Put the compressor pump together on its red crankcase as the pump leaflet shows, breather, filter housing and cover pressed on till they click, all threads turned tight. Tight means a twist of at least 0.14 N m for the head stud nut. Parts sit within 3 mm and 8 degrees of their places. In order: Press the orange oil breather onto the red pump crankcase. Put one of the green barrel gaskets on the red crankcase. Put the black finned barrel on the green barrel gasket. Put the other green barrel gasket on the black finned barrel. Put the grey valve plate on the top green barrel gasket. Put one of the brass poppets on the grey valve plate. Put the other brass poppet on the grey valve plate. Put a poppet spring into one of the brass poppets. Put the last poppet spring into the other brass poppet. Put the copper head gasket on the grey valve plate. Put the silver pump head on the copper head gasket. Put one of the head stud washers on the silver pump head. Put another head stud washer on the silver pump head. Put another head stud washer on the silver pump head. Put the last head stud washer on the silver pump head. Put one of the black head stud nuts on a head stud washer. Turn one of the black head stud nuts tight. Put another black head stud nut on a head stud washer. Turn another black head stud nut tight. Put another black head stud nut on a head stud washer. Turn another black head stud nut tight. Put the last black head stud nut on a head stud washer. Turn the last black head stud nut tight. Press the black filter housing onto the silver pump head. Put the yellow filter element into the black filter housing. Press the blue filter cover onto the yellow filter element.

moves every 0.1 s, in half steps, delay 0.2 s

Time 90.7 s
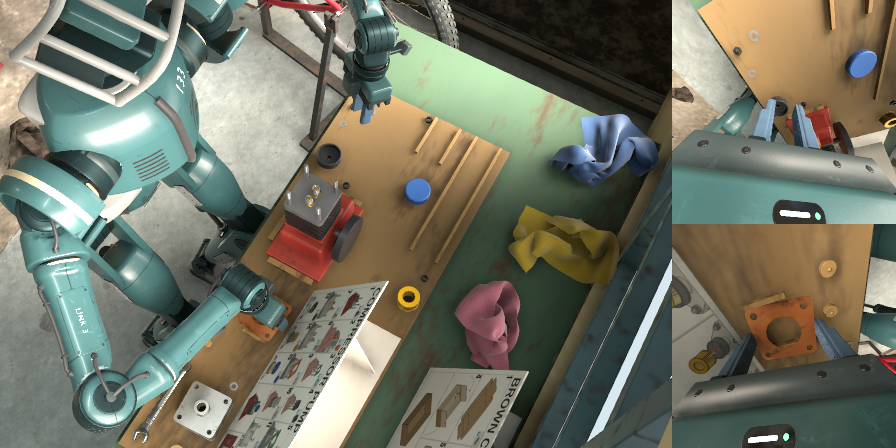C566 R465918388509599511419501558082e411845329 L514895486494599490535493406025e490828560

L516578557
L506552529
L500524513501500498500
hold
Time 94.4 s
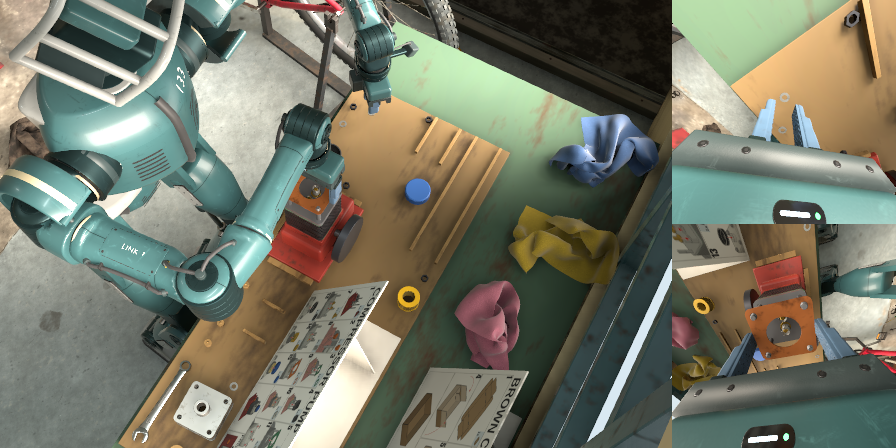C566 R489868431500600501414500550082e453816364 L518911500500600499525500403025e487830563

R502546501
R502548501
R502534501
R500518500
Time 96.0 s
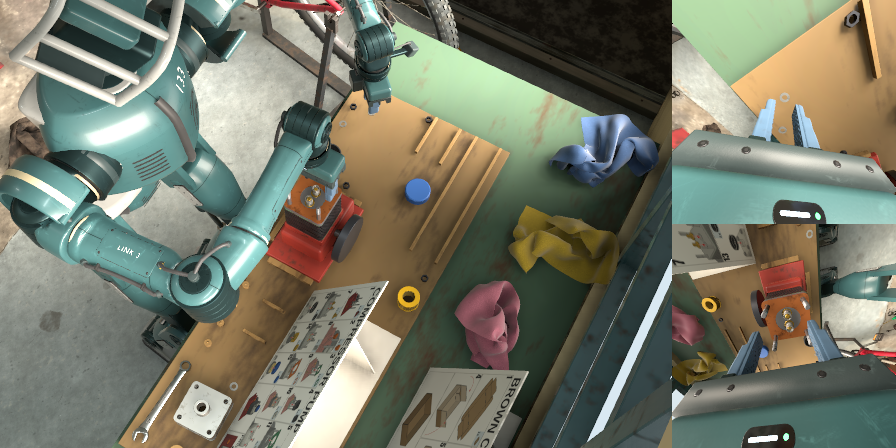C566 R488858425500600501412500547055e450812361 L518911500500600499525499403025e487830563

R455498388500482500500e428508409
R445524381502480501500e413526402
R440540381501478502500e406534411
R439552385499478502500
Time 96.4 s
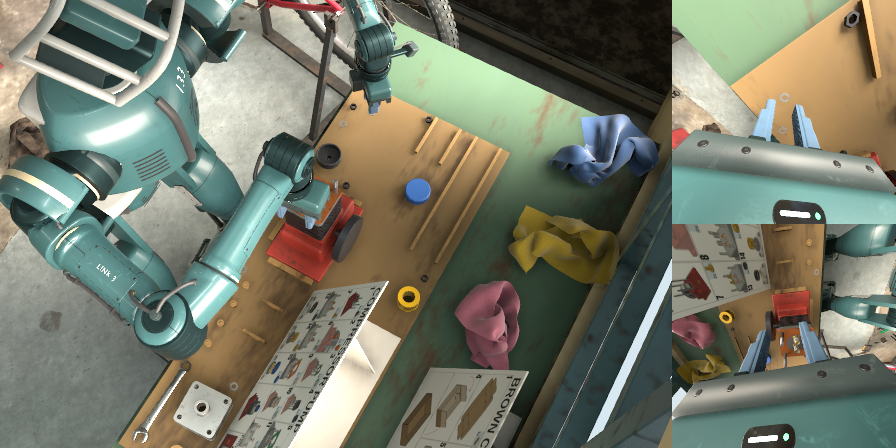C566 R479856404500600501407500537043e436813343 L518911500500600499525499403025e487830563

R438558389500476500500
R434564394499476502500
R432568395499476502500
R432568400499478502500
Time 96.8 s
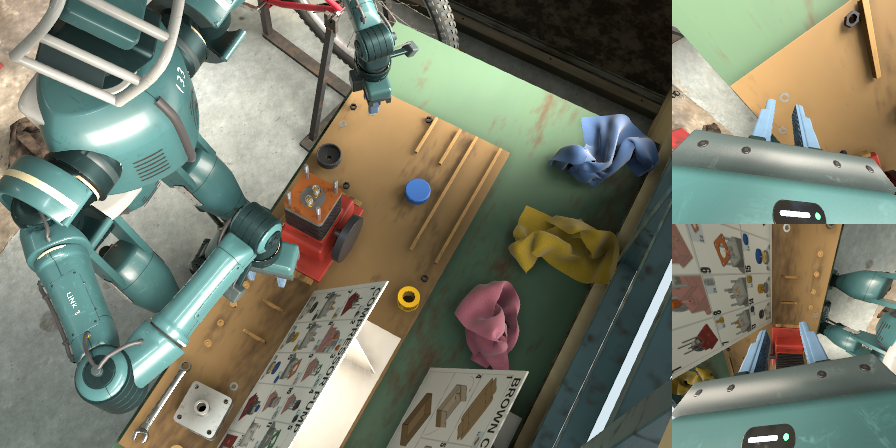C566 R466867380500600501402500520043e413822328 L518911500500600499525499403025e487830563

R432570402500478500500
R430574401500480500500
R431576406500482500500
R431574412500484500500
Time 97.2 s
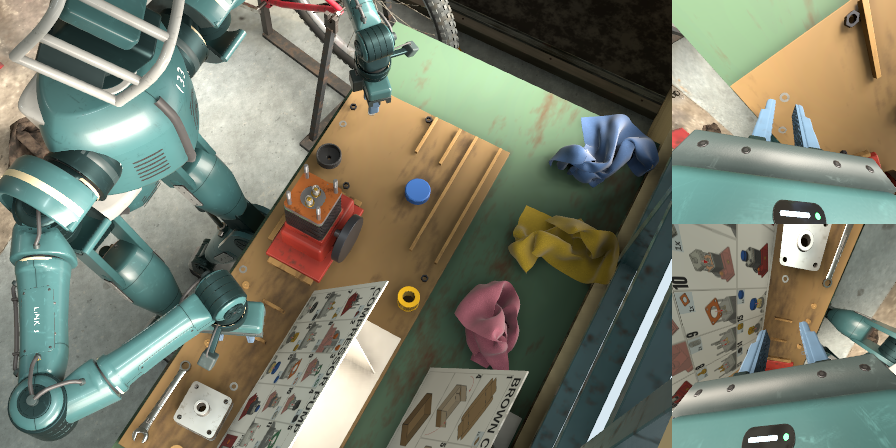C566 R452882360500600502400500505043e387830322 L518911500500600499525499403025e487830563

R437572420498486501500
R450560439498490501500
R466546460
R485524481
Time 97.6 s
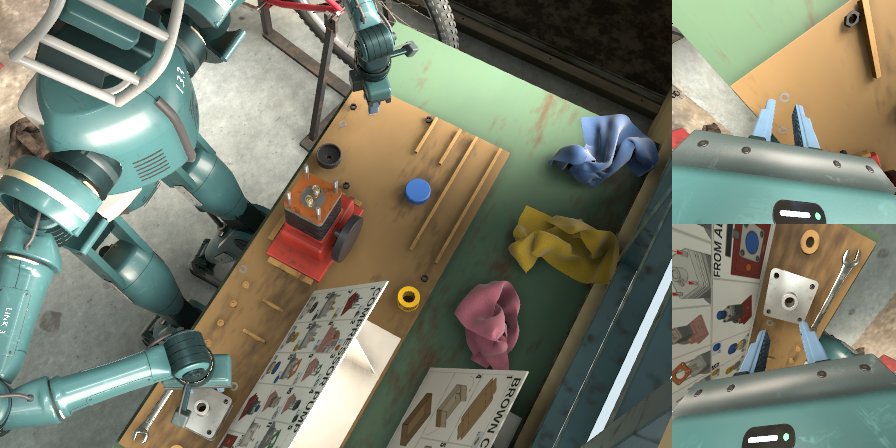C566 R440897344500600501400500495043e368833325 L518911500500600499525499403025e487830563

R495508494
hold
hold
R502524499
R505548497499500498500
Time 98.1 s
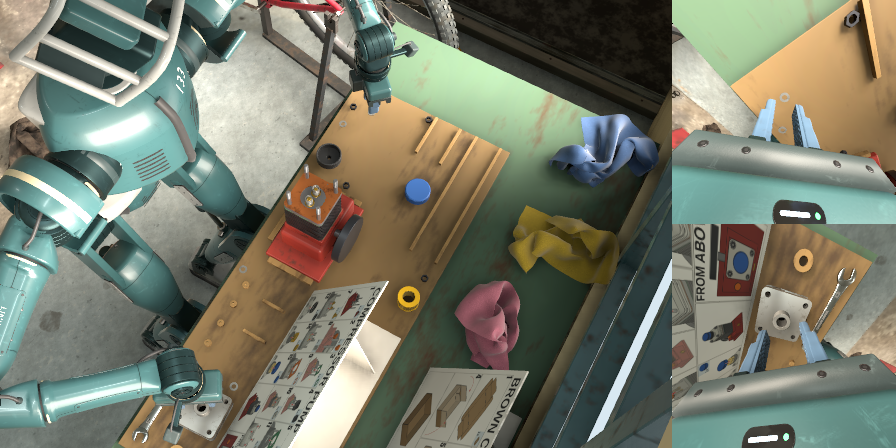C566 R438900341500600501400500495043e365833325 L518911500500600499525500403025e487830563

R505556497
R502544499e511502497
R500528500e509502499
Re504498499
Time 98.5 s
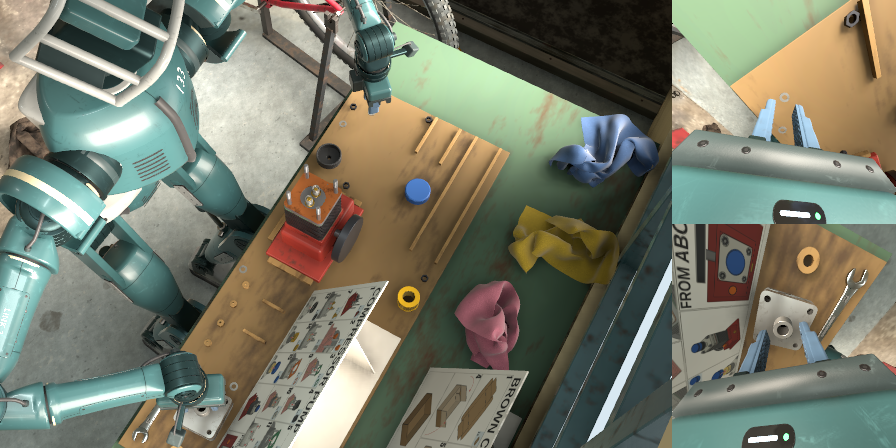C566 R438909341500600500400500495043e368835325 L518911500500600499525500403025e487830563

hold
R500498500500500500460
R499500502500500500460
R500500500500500500460
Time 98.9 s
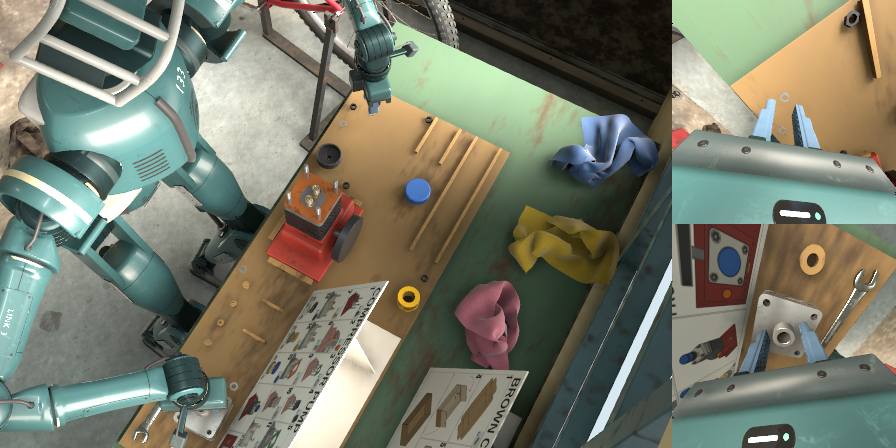C566 R438911341501600500400501495043e368834325 L518911500500600499525499403025e487830563

R500500500500500500467
hold
hold
hold
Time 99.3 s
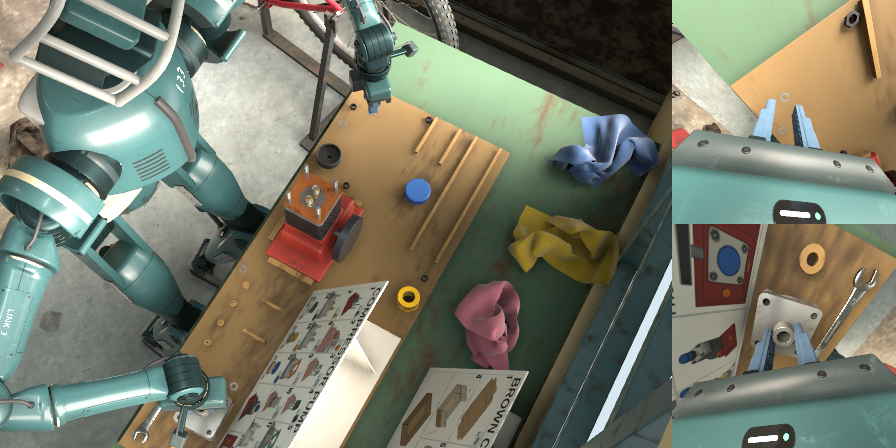C566 R438911341500600500400500495027e368834325 L518911500500600499525500403025e487830563

hold
R502472501
R505440506
R518406524
R528390546500502500500
R540388567500502500500
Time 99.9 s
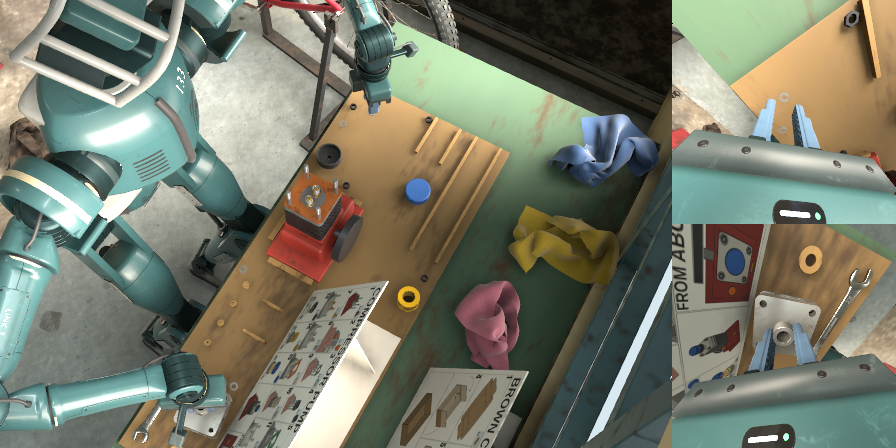C566 R439903342500600500400500495026e368832325 L518911500500600499525500403025e487830563

R547396579500502500500
R552408589500502500500
R555414594500504500500
R560422598e619464507
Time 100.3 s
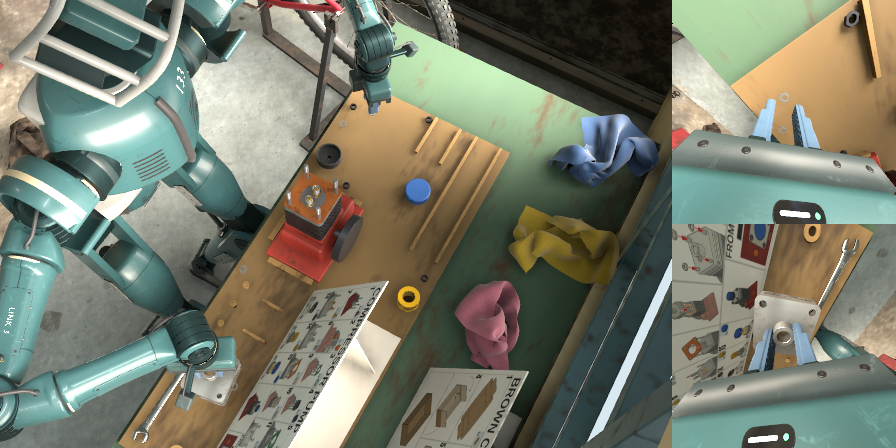C566 R447881356500600500400500496026e382829323 L518911500500600500525500403025e487830563

R561428600501502498500e625456522
R564436605500504500500e628458533
R563440607e626456547
R567446608501502498500
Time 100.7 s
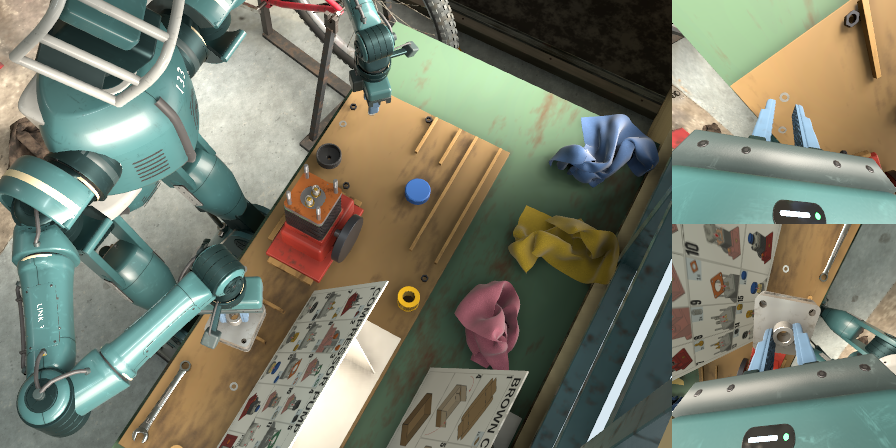C566 R459866376500600500400500498026e408821326 L518911500500600500525500403025e487830563

R567452608501502498500
R568460611501502498500
R570468613501502498500
R571480610501502498500
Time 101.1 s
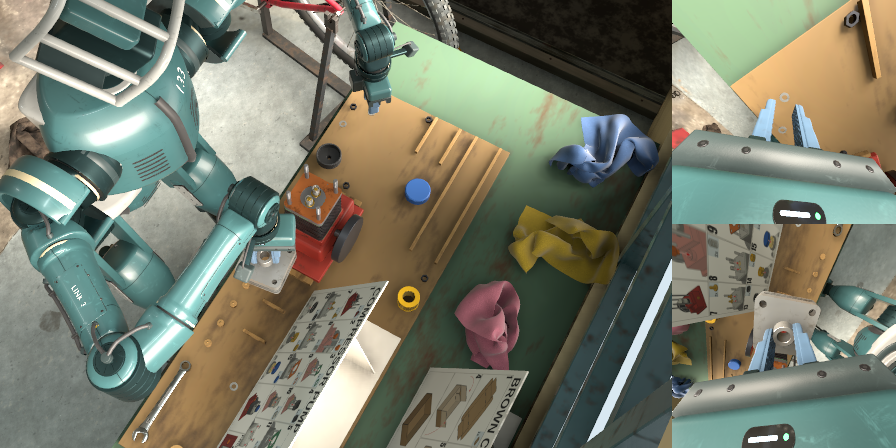C566 R473855399500600500400500501026e433813341 L518911500500600500525500403025e487830563

R566490600 L500500500
R550506574
R533514548
R515512519
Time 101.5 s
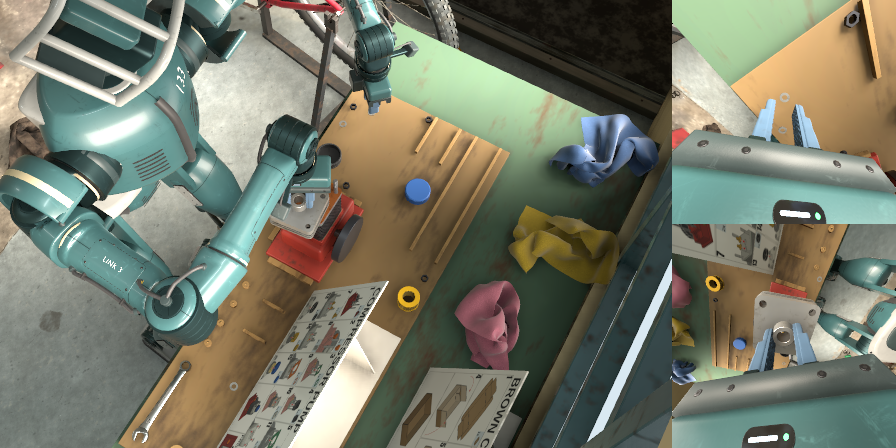C566 R486852421500600500400500502026e448810359 L518911500500600500525500403025e487830563

R505504504
hold
hold
R499502518500506500500
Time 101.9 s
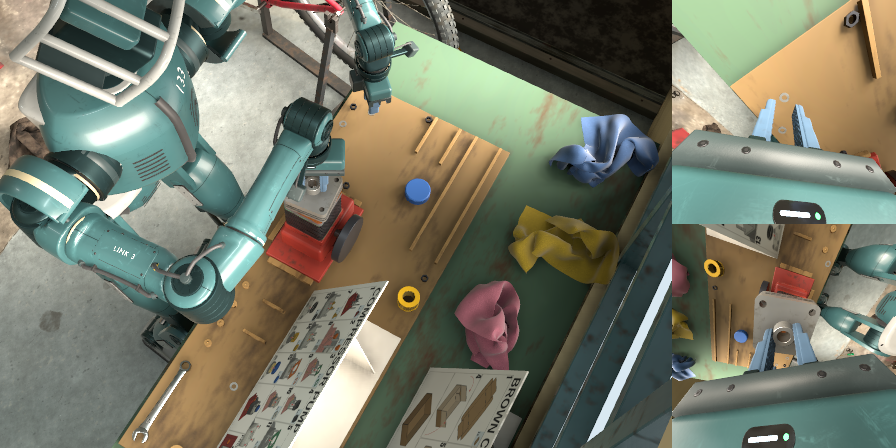C566 R489854425500600500400500502026e450811361 L518911500500600499525500403025e487830563

R495506536500512500500
R495510536500514500500
R497514522500514500500
R500518508
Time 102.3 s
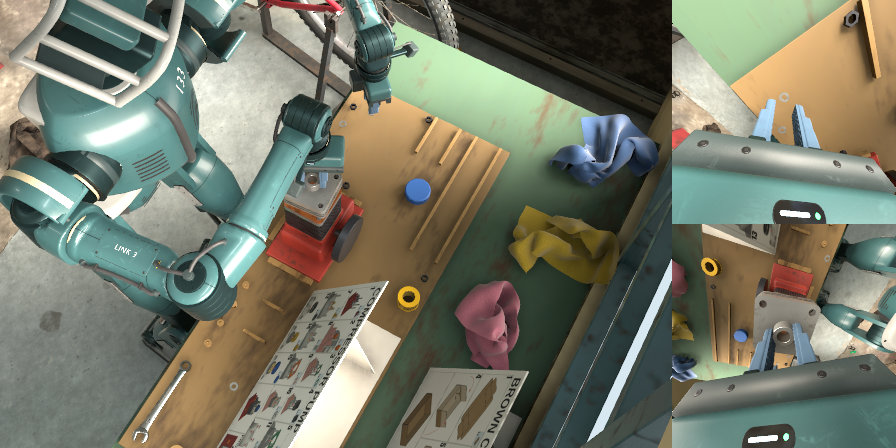C566 R489855429500600500400500507026e452811365 L518911500500600499525500403025e487830563

R499518504
Re499500498
R500502500500500500500
hold
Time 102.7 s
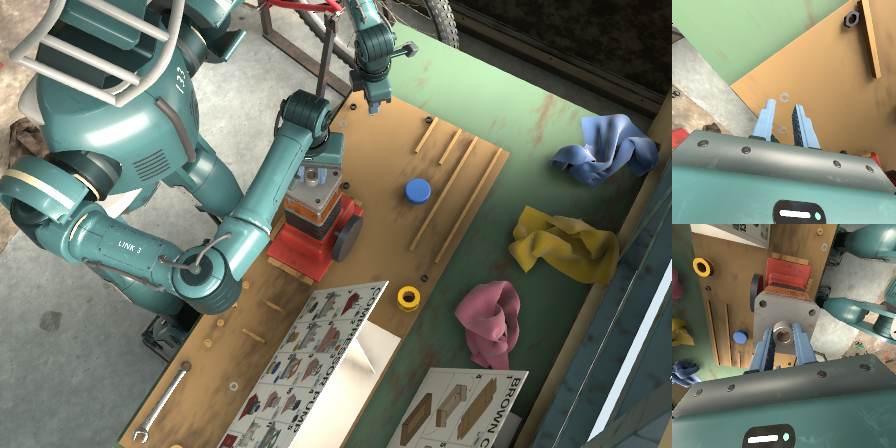C566 R489859431500600501401500512026e453812365 L518911500500600499525500403025e487830563

hold
R500524500
R499546502
R499550502
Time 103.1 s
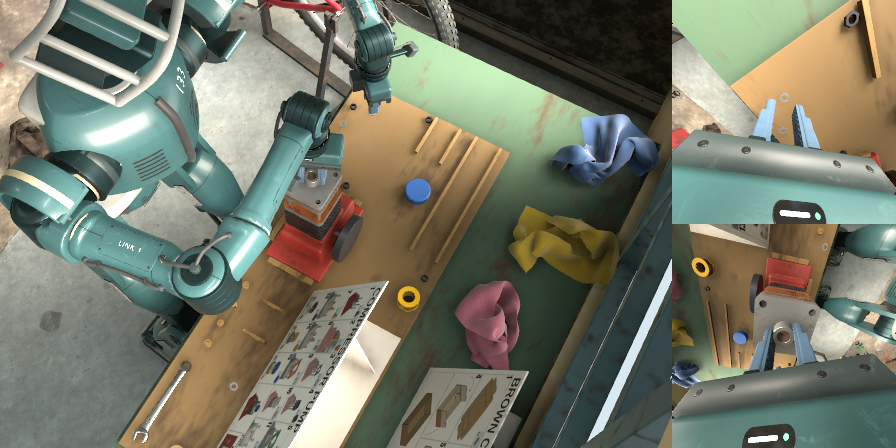C566 R489859431500600501401500512026e453812365 L518911500500600499525500403025e487830563

R499534502
R500516500
R500504500
hold
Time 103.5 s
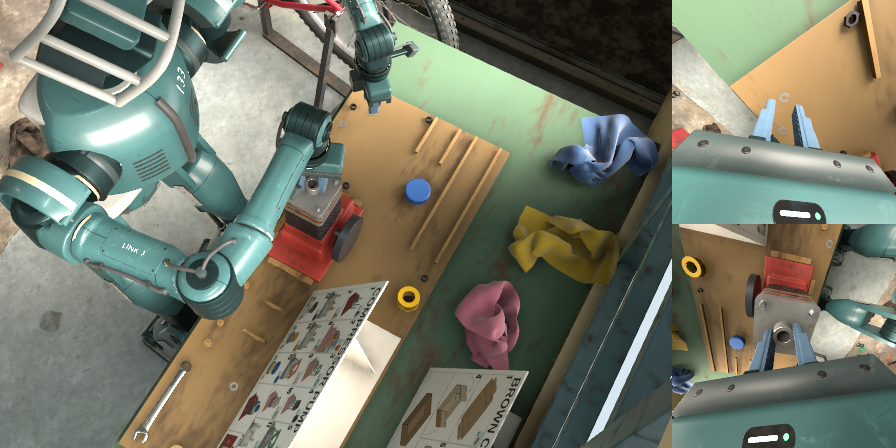C566 R489869431500600500401500512026e453817365 L518911500500600499525500403025e487830563

hold
R500500500500500500512
hold
hold
hold
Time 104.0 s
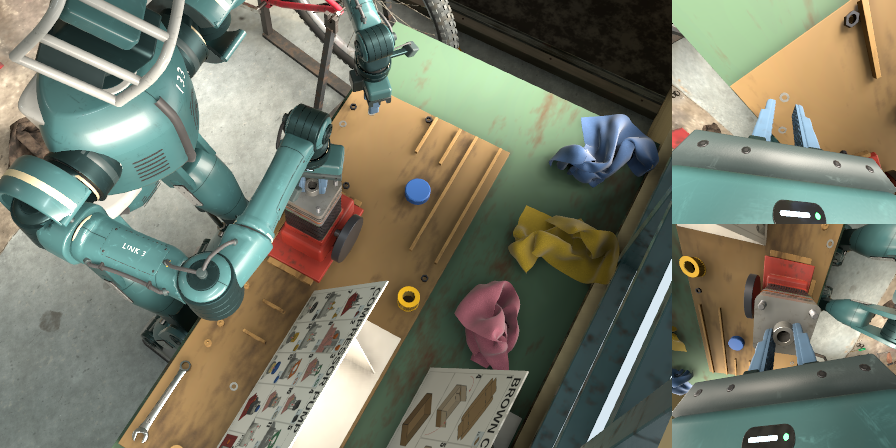C566 R489869431500600501401500512031e453817365 L518911500500600499525500403025e487830563

R500490500 L502512501
R500468500 L504534501
R497456495500500500487 L504546501
R496462484 L502540501
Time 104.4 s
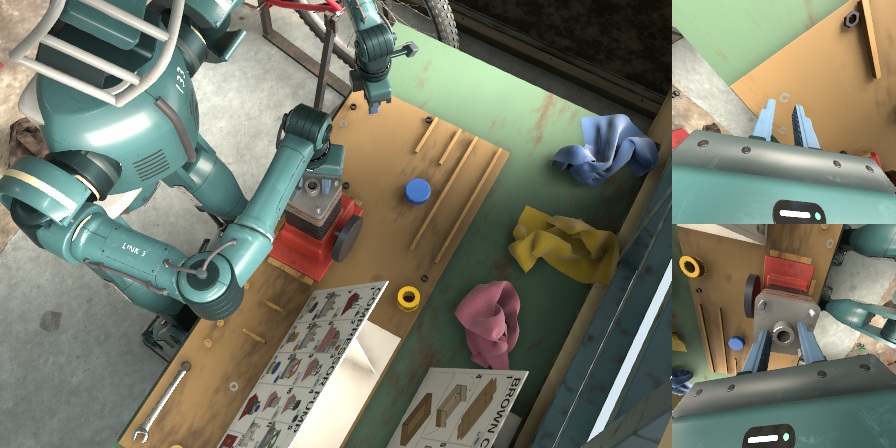C566 R489867431500600501401500512038e453815365 L518913500500600499525499403025e488830562

R490478457 L500524500
R480490423 L500510500
R467506396502498501500 L498506499500500500475
R459522383
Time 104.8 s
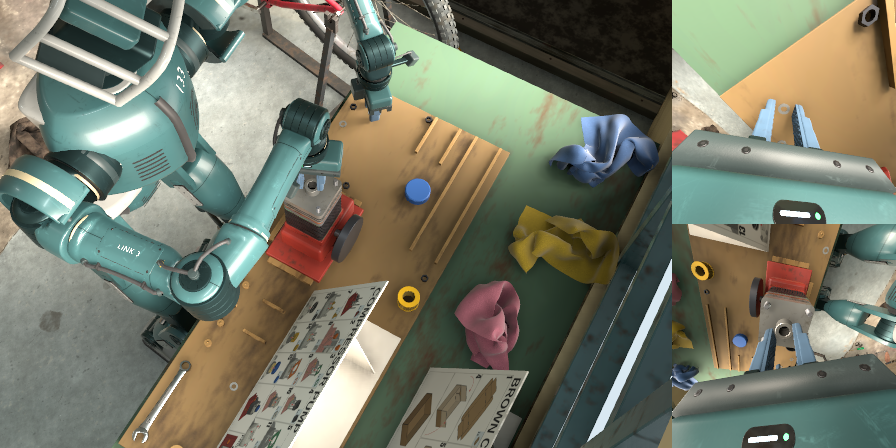C566 R487861425500600500401500512025e449813358 L519919500500600499525499403025e490831561

R453540381499496502500
R449550386499494502500
R448560390499494502500e404534424 L499506502
R447568394499494502500e399536433
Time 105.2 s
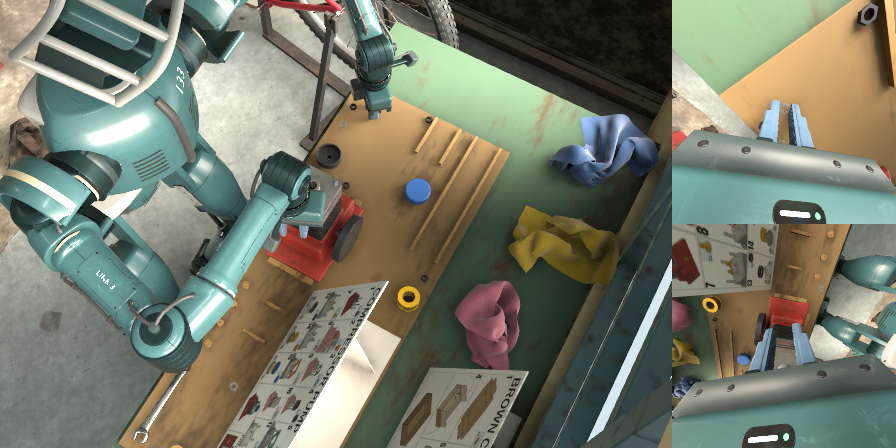C566 R478866402500600501400500510025e432819339 L519919500500600499525499403014e490831560

R448574398499494502500e399538446
R446578404500494500500e396538456
R447584408500494500500
R446588410500494500500
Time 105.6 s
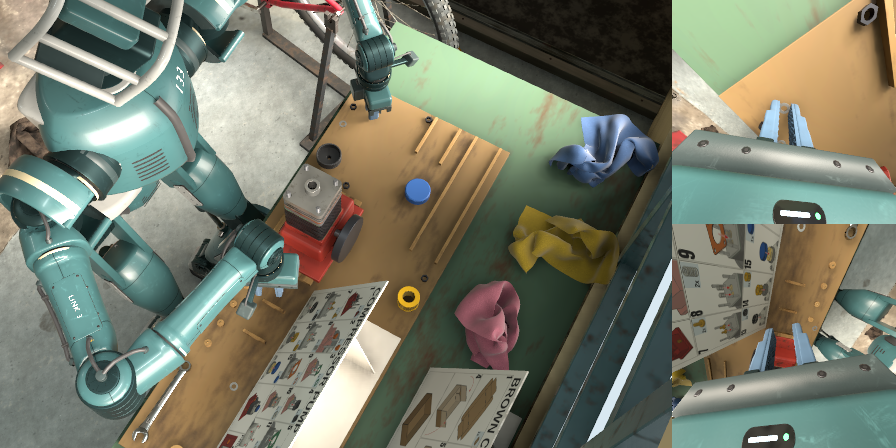C566 R467881380500600501400500506025e410827327 L519919500500600499525499403014e490831561

R446592417499494502500
R449592422
R457582437498498499500
R469564457
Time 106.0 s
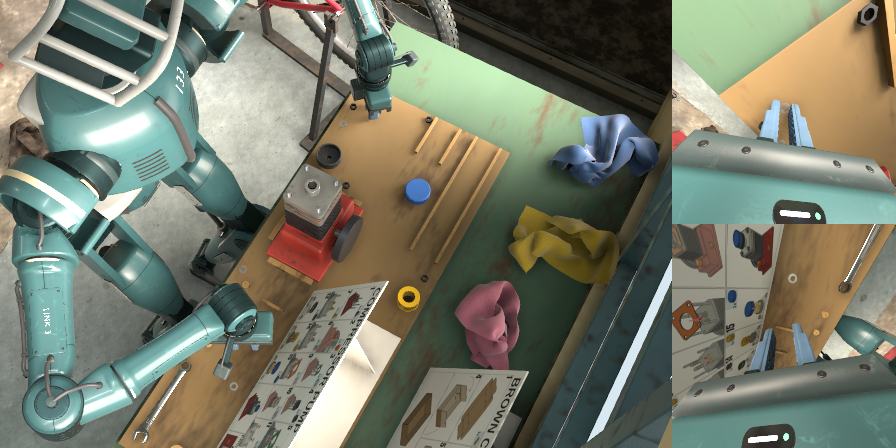C566 R456899362500600502400499501025e390834323 L519919500500600499525499403014e490831560

R482542476
R495520490
hold
hold
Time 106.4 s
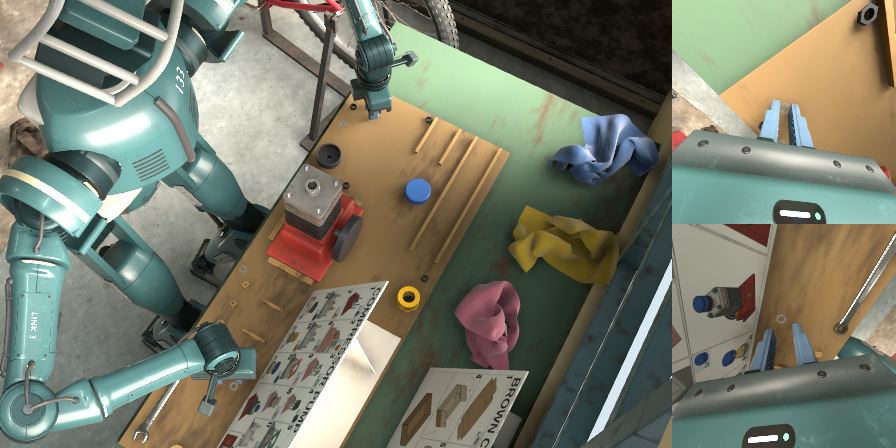C566 R450911353500600501400500501025e384837323 L519919500500600499525499403014e490831560

hold
R500498500
L499500502
L500476500
L501442496
L501404482
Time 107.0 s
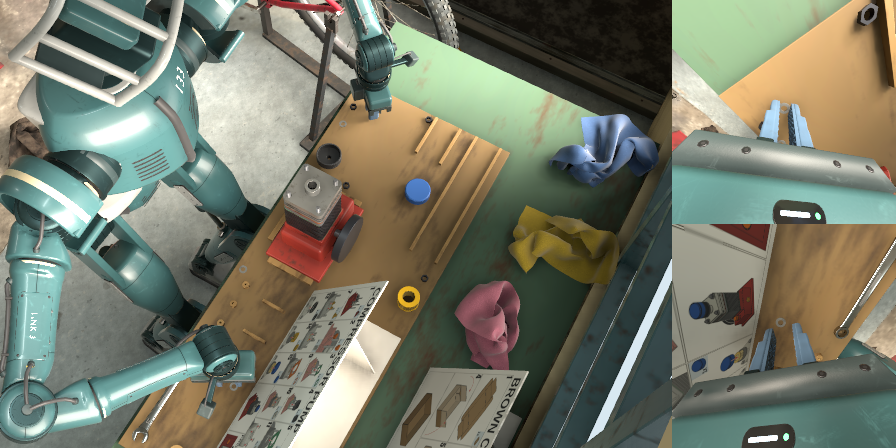C566 R450911353500600501400500501025e384837323 L519919500500600500525500403014e489831561

L500380465
L497374443
L489382426500500500500
L479394410e558468447
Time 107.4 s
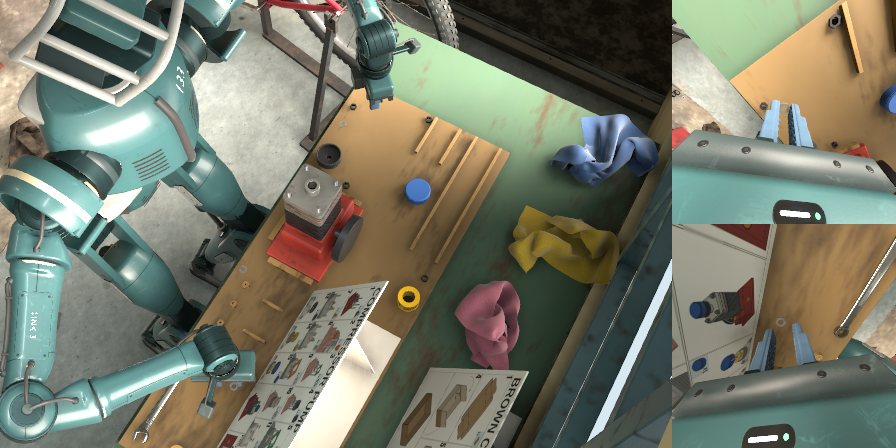C566 R450911353500600501400500501025e384837323 L519898495500600499525499403014e489828561

L468404398e567454433
L456414392
R500500500 L446424389
L436436388
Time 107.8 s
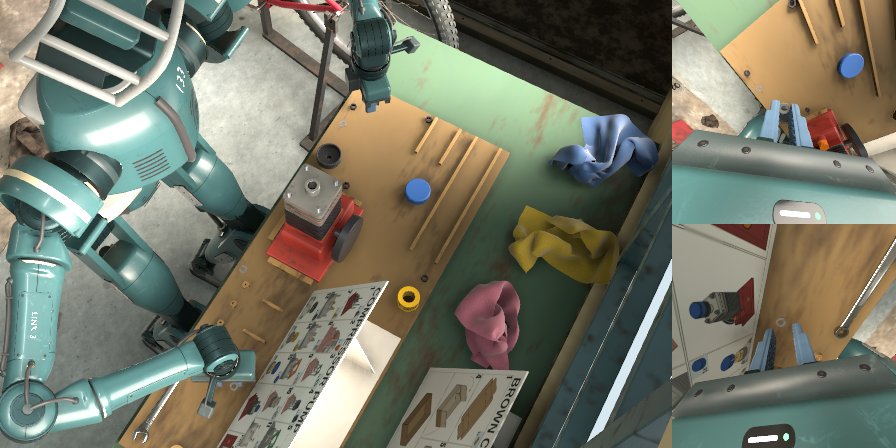C566 R450911353500600501400500501025e384837323 L514877476501600499525499403014e502820548

L427446390498500501500
L421460396
L424474408e525454391
L439490433
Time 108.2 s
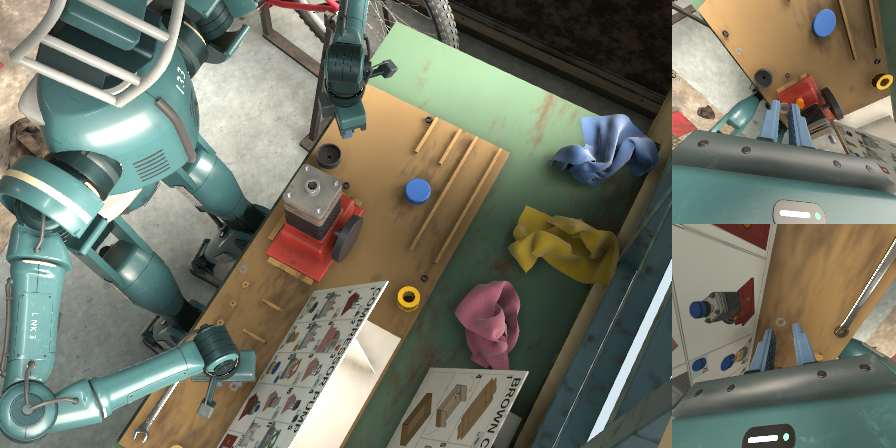C566 R450911353500600501400500501025e384837323 L500864454500600500525500403014e512810525

L460502460
L479506481
hold
hold
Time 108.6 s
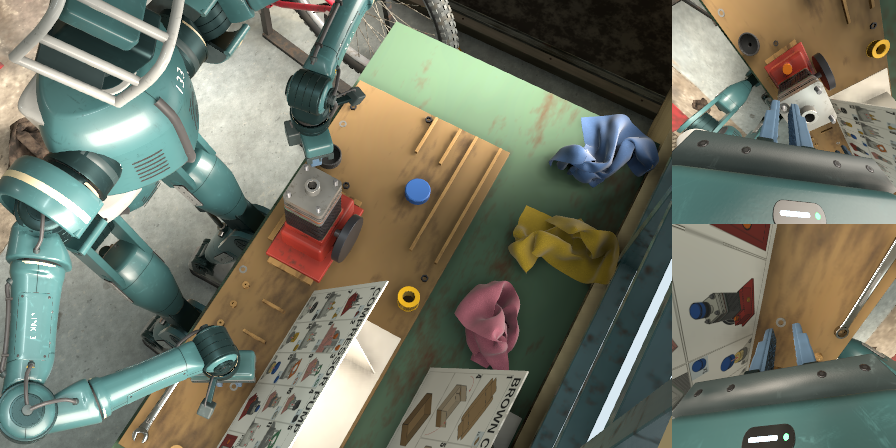C566 R450911353500600501400500501025e384837323 L488862442500600499525499403014e514805512

hold
L492514500
L485526500
L487530500
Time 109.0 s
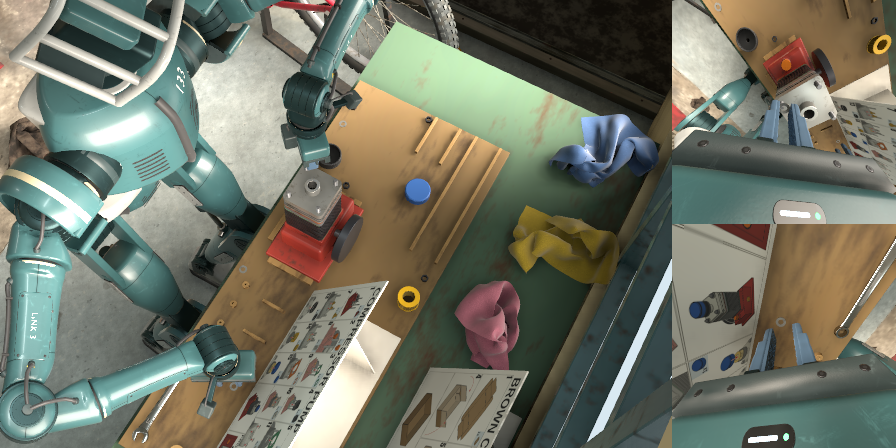C566 R450911353500600501400500501025e384837323 L488863441500600499525499403014e515806512

L496524501
L498516499
L498516499
hold
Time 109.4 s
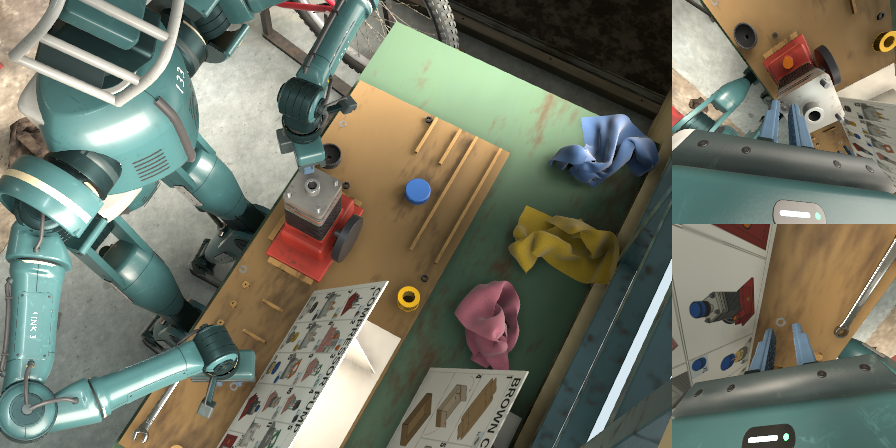C566 R450911353500600501400500501025e384837323 L486867441500600499525499403014e515807511

hold
R504520499 L500504500
R509540497498500499500 L500510500500500500511
R505544497498500499500e514512502
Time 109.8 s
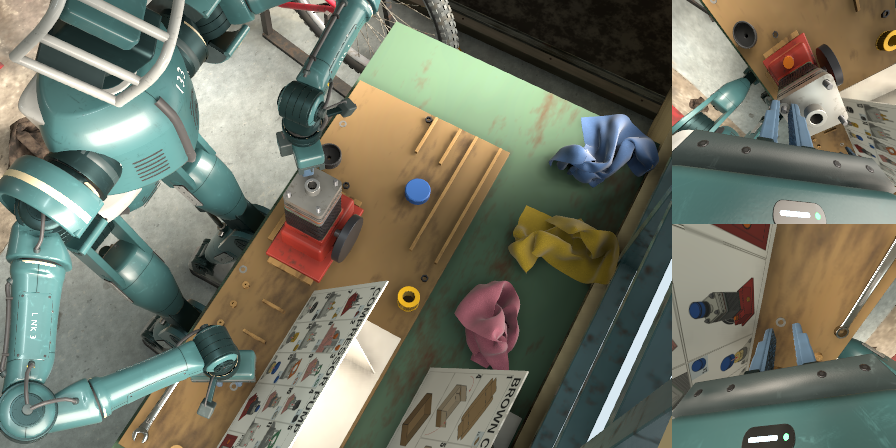C566 R451912353500600501400500501025e385838323 L486869441500600499525499403014e516808510

R502530499e508504500
R500516500
R500506500498500499475 L502498501
L502480501
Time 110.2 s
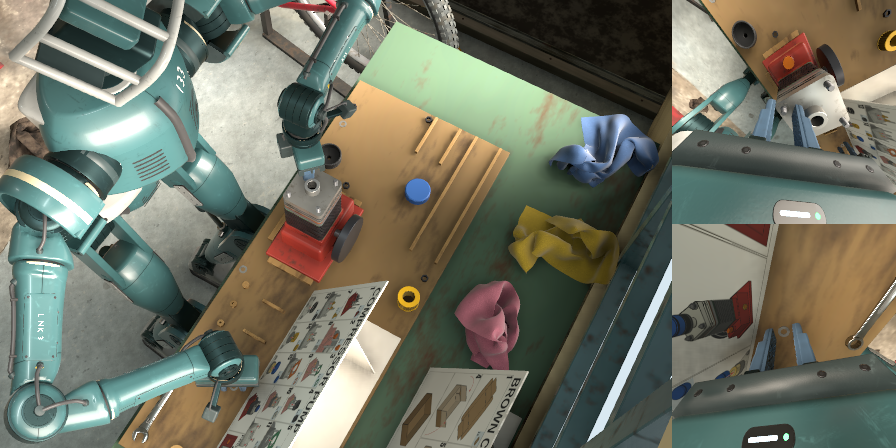C566 R451919353500600500400500501025e387839323 L486870441500600499525499403025e516809510

R500502500500500500500 L502462501
L508460502
L519472508
L544480522
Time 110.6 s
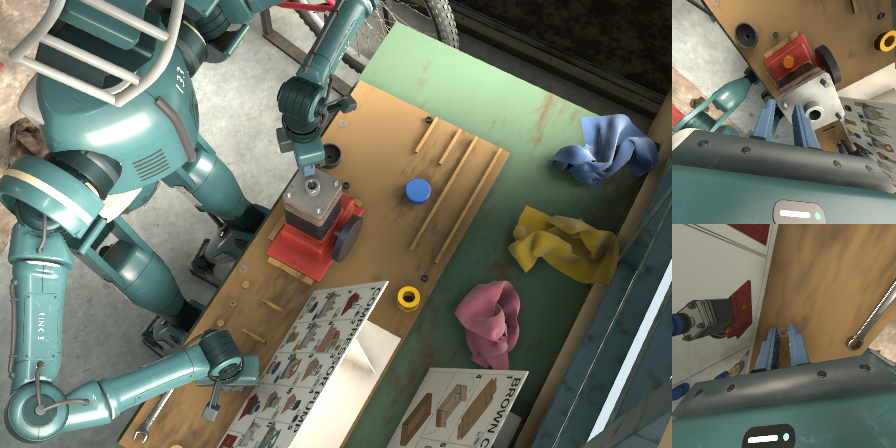C566 R451919353500600500400500501015e387839323 L486864442500600499525499403025e515806511

L569482540
L588488561
L595496577e474524592
L586508593e464526598
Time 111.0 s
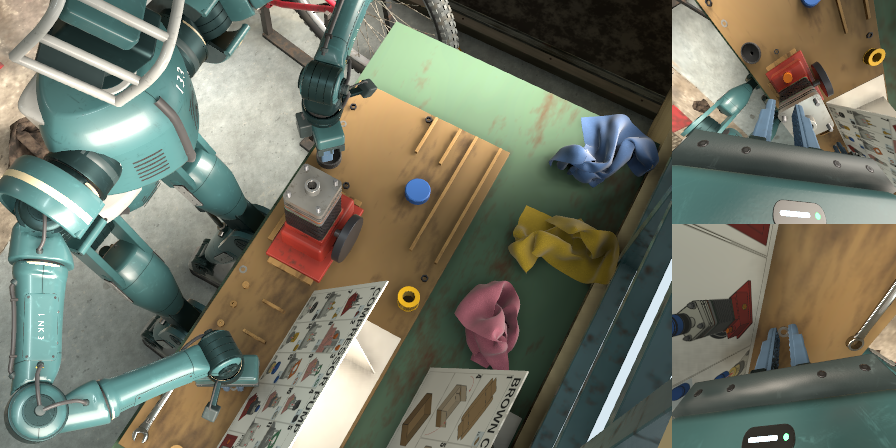C566 R451919353500600500400500501015e387839323 L499860449500600499525499403025e513809523

L569522603502500499500
L542544609
L515562607
L490580595
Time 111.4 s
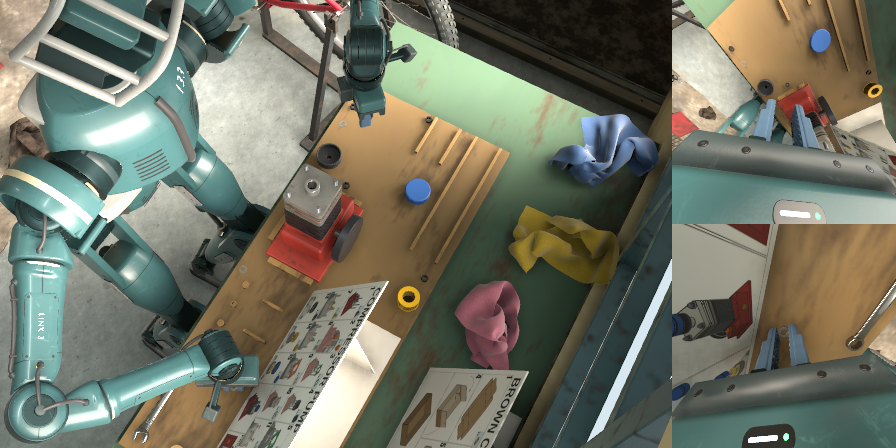C566 R451919353500600500400500501015e387839323 L514865470500600499525499403025e504817544

L470594583
L462606568
L461612553
L465618538
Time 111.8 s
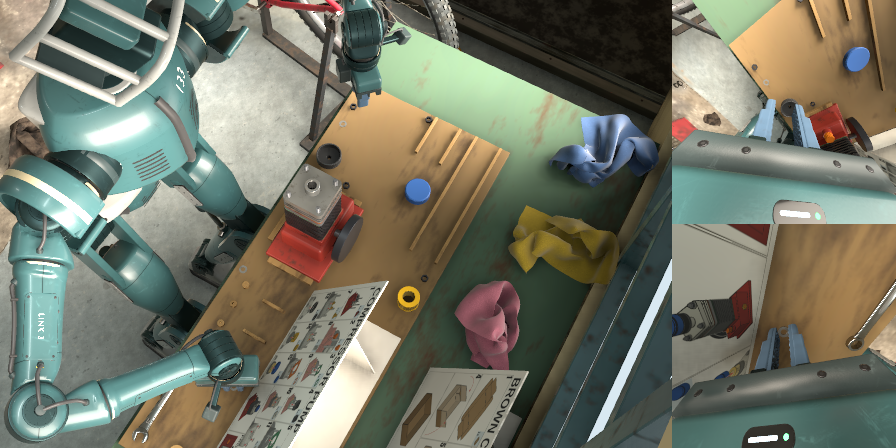C566 R451919353501600500400501501015e387839323 L509884487500600499525499403025e490827560

L471614527
L481594515
L492568506
L498536501
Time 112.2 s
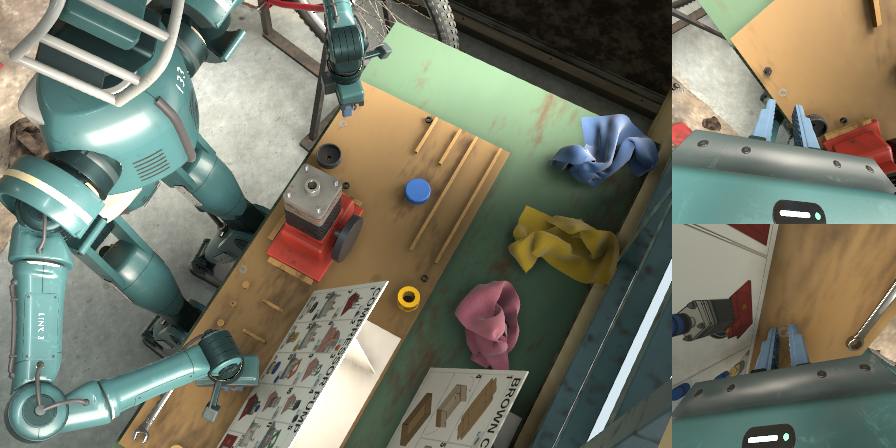C566 R451919353500600500400500501015e387839323 L503906493500600500525500403025e486830563

L500512500
hold
hold
R502486501
R505468506
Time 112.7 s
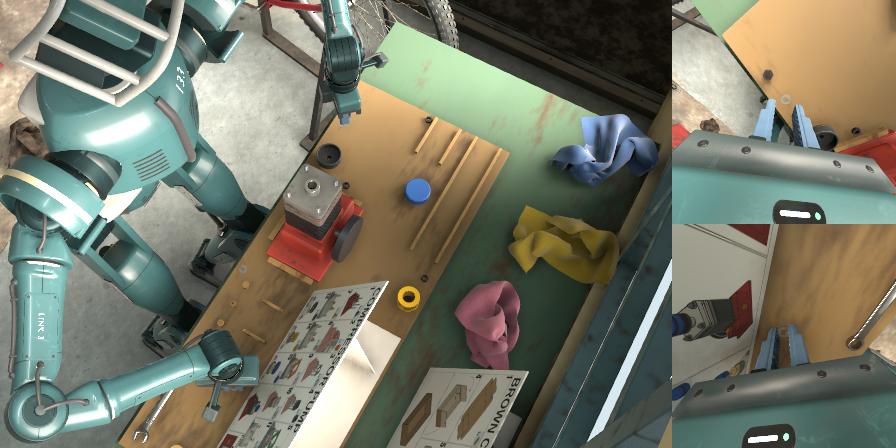C566 R451919353501600500400501501015e387839323 L503911494500600500525499403025e487831563

R516444522
R528430538
R541416557
R550406570
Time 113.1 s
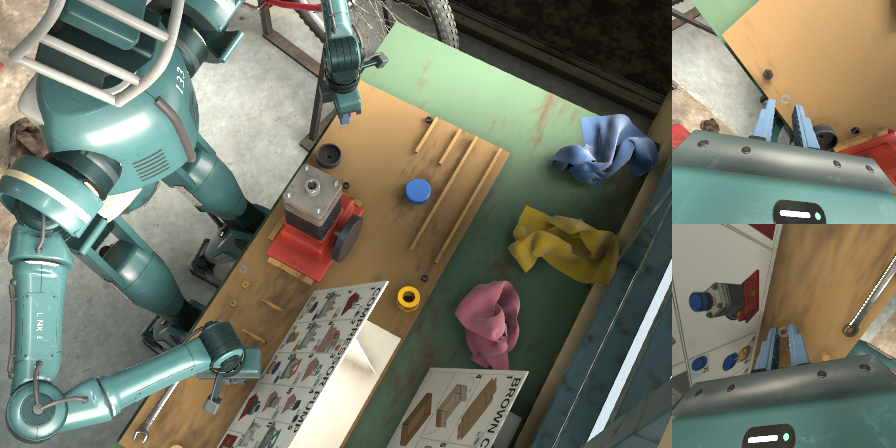C566 R454909357501600500400501501015e390837323 L503911494500600500526500403025e487831563

R553404579e586464512
R556408584
R557412587
R558416591
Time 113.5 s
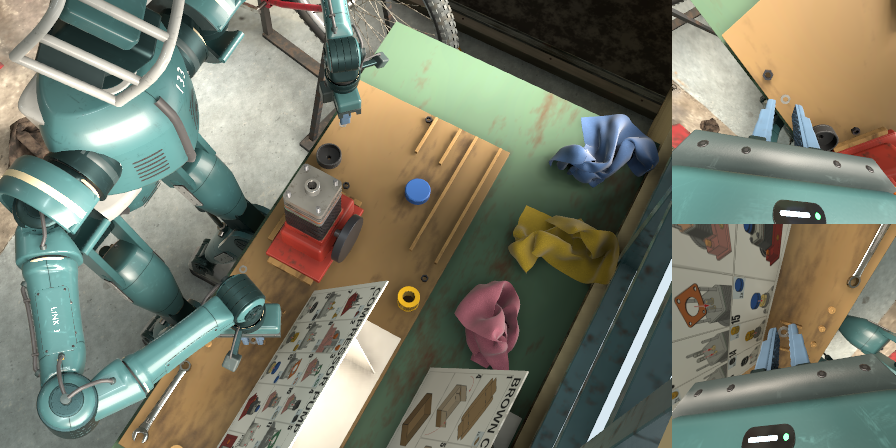C566 R465890373501600499400501501015e407830326 L503911494500600500526500403025e487831562

R557422593
R560426598501500498500
R561432600e595456571
R561438602
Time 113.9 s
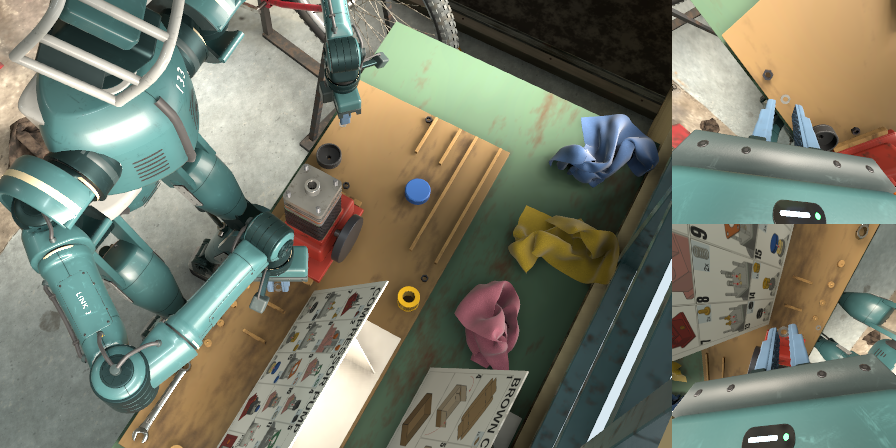C566 R477873392500600500400500501015e428823335 L503911494500600500526500403025e487831562

R557450599
R552466591
R538486568
R524500545
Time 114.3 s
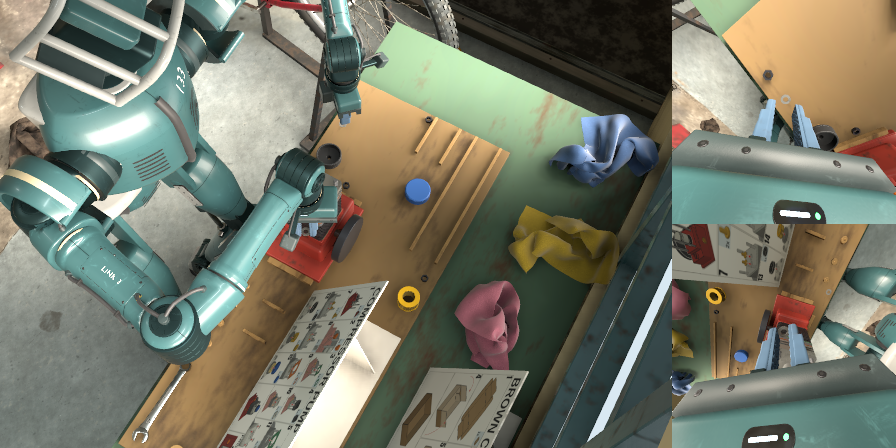C566 R489862412500600500400500501015e445815352 L503911494500600500526500403025e487831562

R513506521
hold
hold
hold
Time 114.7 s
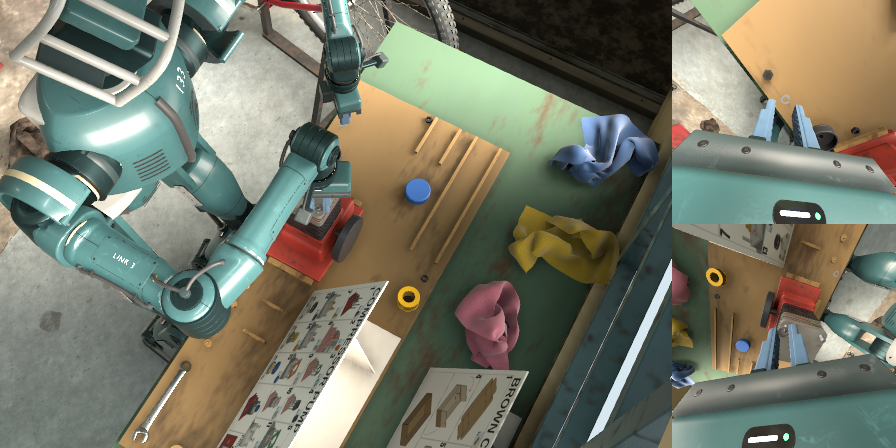C566 R492862419501600500400501501015e449815358 L503911494500600500525500403025e487831563

hold
R498510508
R496522513
R496528511
R498526506
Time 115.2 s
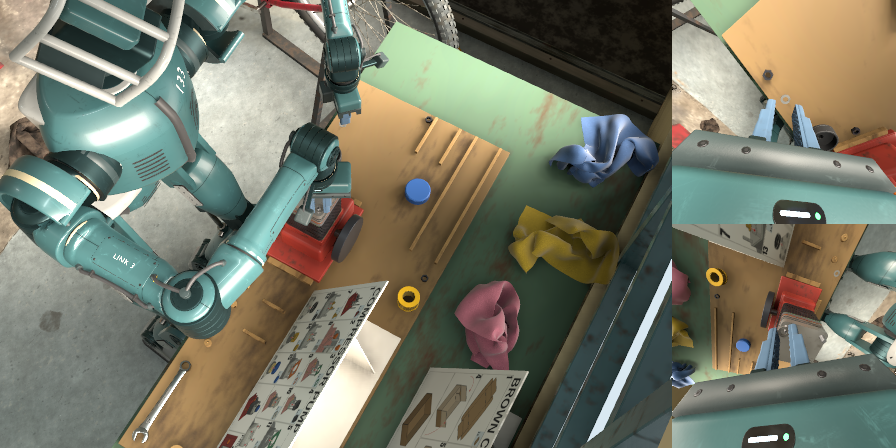C566 R492864419501600500400501501015e449816358 L503911494500600500526500403025e487831563

R500516500
hold
hold
hold
